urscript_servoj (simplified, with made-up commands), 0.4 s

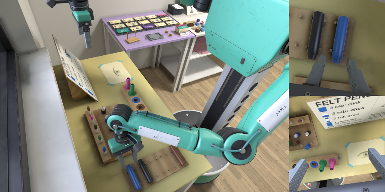R joints 95 53 -86 90 93 -97 42, 634 -355 343, 0 0 -100, -8 -100 0, 110. L joints 52 7 -58 66 30 -107 129, 667 97 61, 2 34 -94, 100 -8 -1, 40. Torso joints 662. Base. Camera 812 344 733, -41 -55 -72, -85 53 8
right: servoj([1.6572, 0.9294, -1.5082, 1.5738, 1.6161, -1.6995, 0.7255])
right: rq_move(0)
left: servoj([0.9123, 0.1292, -1.0169, 1.1563, 0.5303, -1.8745, 2.2499])
left: rq_move(163)
set_torso([0.662])
set_base([0.000, 0.000, 0.0000])

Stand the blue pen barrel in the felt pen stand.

left: servoj([0.8928, 0.1819, -1.0330, 1.1494, 0.5426, -1.8145, 2.2291])
